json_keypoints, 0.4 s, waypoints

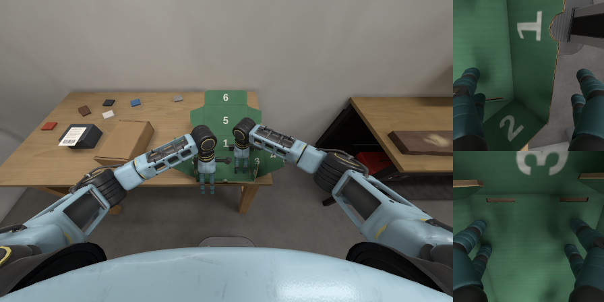R 488 -63 865, 0 1 -100, -100 0 0, 99, tips 18 -58 131, 19 57 131, -19 56 132, -19 -58 131. L 383 73 902, -18 1 -98, -98 1 18, 112, tips 18 66 131, 19 -66 131, -19 -66 131, -19 66 131. Base. Head 0 56. Camera 120 1 1494, 56 0 -83, 0 -100 0
{"right": {"points": [488.5, -64.1, 985.4, 547.4, -63.2, 865.1, 428.4, -62.8, 865.7], "thumb": [18.4, -57.9, 130.5], "index": [18.6, 57.4, 130.9], "middle": [-18.6, 56.4, 131.5], "ring": [-18.6, -57.8, 130.8]}, "left": {"points": [404.3, 72.3, 1019.9, 318.3, 73.9, 913.5, 447.9, 72.5, 890.1], "thumb": [18.1, 65.9, 131.0], "index": [18.6, -66.4, 131.1], "middle": [-18.6, -66.3, 131.2], "ring": [-18.6, 66.4, 131.0]}, "base": [0.0, 0.0, 0.000], "head": [-0.001, 0.978]}

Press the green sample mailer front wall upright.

{"right": {"points": [486.1, -65.0, 973.9, 545.4, -65.6, 854.1, 427.8, -64.4, 853.7], "thumb": [19.4, -58.9, 131.4], "index": [18.6, 55.5, 131.3], "middle": [-18.6, 57.4, 132.5], "ring": [-18.6, -60.3, 131.2]}, "left": {"points": [444.5, 72.2, 1009.9, 358.3, 73.8, 903.5, 487.9, 72.4, 880.0], "index": [18.6, -65.9, 130.9], "middle": [-18.6, -66.3, 131.0], "ring": [-18.6, 65.7, 131.1]}, "base": [0.4, 0.1, 0.000], "head": [-0.003, 0.976]}
